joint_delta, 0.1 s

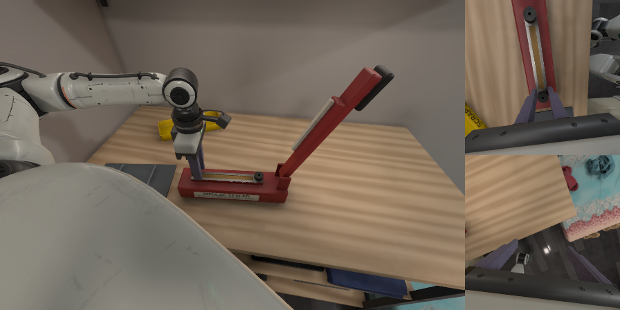R joints 114 46 -102 81 -75 98 -146, 518 -301 246, 0 0 -100, 0 -100 0, 128. L joints 72 83 -74 129 87 -89 -9, 329 348 97, 0 0 -100, -81 -59 0, 29. Torso joints 347. Base. Head 40 46. Camera 132 52 517, 53 45 -72, 64 -77 0

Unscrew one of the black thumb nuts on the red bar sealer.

R500500500499500500499500 L495528501507505509479499 B500500500
